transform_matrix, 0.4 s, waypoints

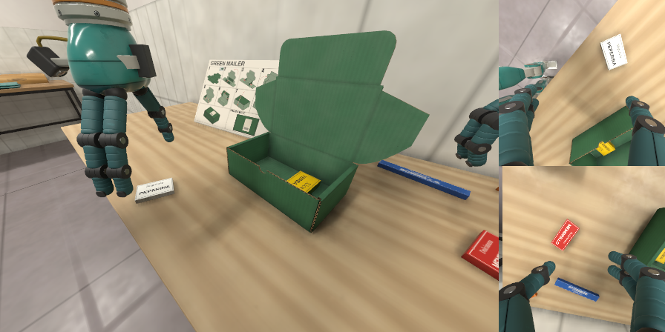R 384 -357 161, 0 1 -100, 36 93 1, 78, tips 0 -49 146, 12 47 147, -12 47 147. L 417 154 152, -1 0 -100, 100 -1 -1, 126, tips 0 75 145, 12 -74 147, -12 -74 147. Base. Head 0 33. Camera 197 0 272, 84 0 -54, 0 -100 0
right matrix: -0.932 0.362 -0.002 0.384 0.362 0.932 0.014 -0.357 0.007 0.013 -1.000 0.161; gripper: 0.078; thumb: 0.000 -0.049 0.146; index: 0.012 0.047 0.147; middle: -0.012 0.047 0.147
left matrix: 0.014 1.000 -0.015 0.417 1.000 -0.014 0.003 0.154 0.002 -0.015 -1.000 0.152; gripper: 0.126; thumb: 0.000 0.075 0.145; index: 0.012 -0.074 0.147; middle: -0.012 -0.074 0.147
base: 0.000 0.000 0.000
head: 0.000 0.577

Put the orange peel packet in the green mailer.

right matrix: -0.967 0.255 0.002 0.419 0.255 0.967 0.008 -0.453 0.000 0.009 -1.000 0.151; gripper: 0.079
left matrix: 0.014 1.000 -0.014 0.417 1.000 -0.014 0.003 0.154 0.002 -0.014 -1.000 0.152
